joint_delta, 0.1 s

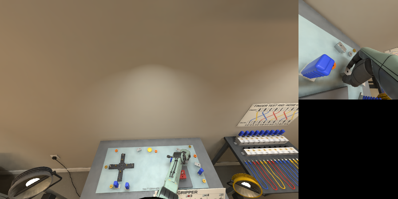R joints 23 18 52 -29 -35 16, 596 -285 35, -14 -28 -95, 90 -44 0, 10, tips 20 35 149, 21 78 150, 8 52 90, -13 49 80. Torso joints 834. Base. Camera 117 6 1069, 80 5 -60, 7 -100 0

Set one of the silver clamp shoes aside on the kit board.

R500500500500500500490t501513496i501489496m500500497r500500497 B500500500
